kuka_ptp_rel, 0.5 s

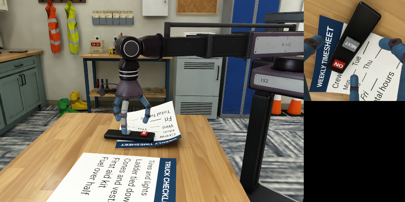R joints 22 143 142 0 -90 120, 723 -273 956, 0 -1 -100, -79 -61 0, 100, tips 0 -65 147, 48 27 147, -47 27 147. Torso joints 722. Camera 1148 289 1260, -65 -69 -31, -73 68 1

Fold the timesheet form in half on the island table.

GRIP(76.8)
SET_thumb({thumb_x 0.0, thumb_y 7.9, thumb_z 0.0})
SET_index({index_x -7.4, index_y -3.8, index_z -0.5})
SET_middle({middle_x 5.8, middle_y -2.7, middle_z -0.5})
